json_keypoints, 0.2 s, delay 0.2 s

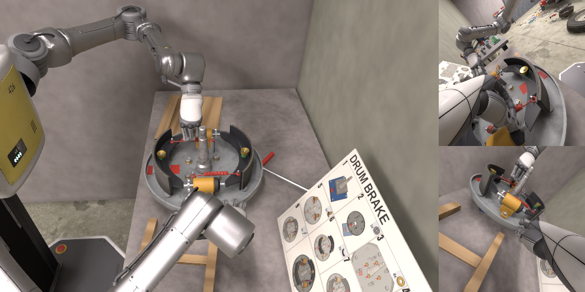R 631 -194 79, 0 1 -100, 17 99 1, 39, tips 31 105 101, 29 155 105, 4 165 110, -19 156 105. L 535 154 134, 1 5 -100, 1 100 5, 0, tips 19 -43 119, 21 -54 118, 7 -47 74, -11 -44 65. Base. Camera 583 -664 804, 5 76 -65, 100 -6 0
{"right": {"points": [630.4, -195.5, 199.2, 626.0, -223.4, 78.9, 636.0, -165.5, 79.5], "thumb": [30.5, 104.9, 100.8], "index": [29.2, 154.6, 104.9], "middle": [4.1, 165.3, 110.3], "ring": [-19.4, 156.1, 105.4]}, "left": {"points": [533.9, 148.0, 253.5, 534.7, 163.7, 134.1, 534.5, 143.7, 133.2], "thumb": [18.8, -43.4, 118.5], "index": [21.2, -54.2, 118.2], "middle": [6.7, -47.2, 73.7], "ring": [-10.6, -43.5, 65.1]}, "base": [0.0, 0.0, 0.000]}

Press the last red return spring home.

{"right": {"points": [632.0, -194.6, 197.8, 627.2, -222.9, 77.8, 637.0, -166.4, 77.8], "thumb": [30.7, 105.0, 100.9], "index": [29.2, 155.0, 104.7], "middle": [4.8, 161.9, 114.1], "ring": [-19.1, 155.6, 106.2]}, "left": {"points": [534.7, 149.1, 246.5, 534.6, 165.5, 127.2, 534.4, 145.5, 126.1], "thumb": [20.8, -64.1, 111.3], "index": [23.9, -39.0, 111.0], "middle": [6.7, -47.2, 68.8], "ring": [-10.6, -44.8, 61.2]}, "base": [0.0, -0.1, -0.001]}
